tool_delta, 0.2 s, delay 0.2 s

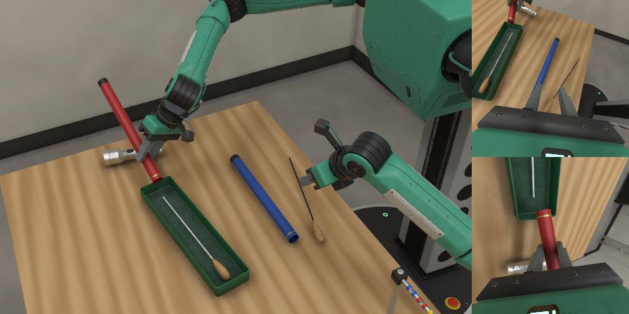R -267 954 1114, -54 82 -18, -56 -51 -65, 27. L 142 865 927, -41 75 53, 80 2 59, 36. Camera 1843, -2 65 76, 100 3 0

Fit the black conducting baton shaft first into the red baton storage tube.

R496482460493511511473 L493535572480486526500
